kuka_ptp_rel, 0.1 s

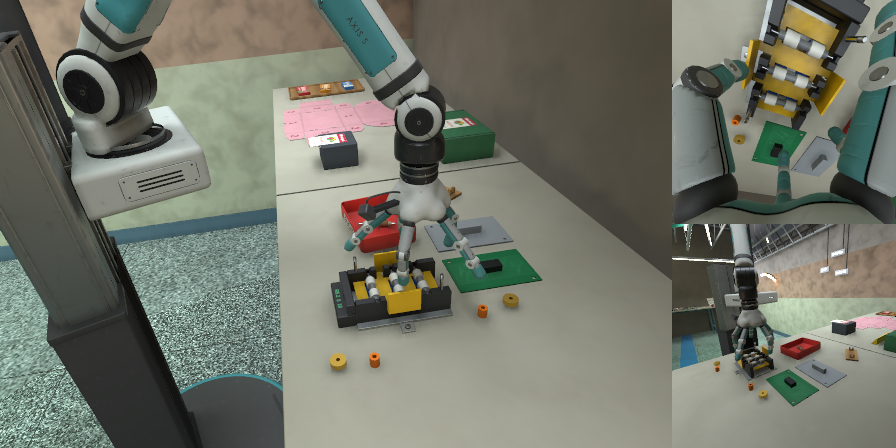R joints 40 38 108 0 34 -77, 444 -326 100, -1 1 -100, 80 59 0, 127, tips 0 -72 147, 112 -37 129, 42 58 147, -42 58 147, -112 -36 129. Torso joints 796. Base. Camera 63 -825 555, 36 77 -52, 88 -47 -9

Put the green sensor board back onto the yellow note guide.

PTP_REL {A1 -0.58, A2 1.02, A3 -1.74, A4 0.10, A5 0.73, A6 8.43}
GRIP(109.8)
SET_thumb({thumb_x 0.0, thumb_y 1.5, thumb_z 0.0})
SET_middle({middle_x -1.9, middle_y -3.8, middle_z 0.0})
SET_ring({ring_x 1.9, ring_y -2.7, ring_z 0.0})
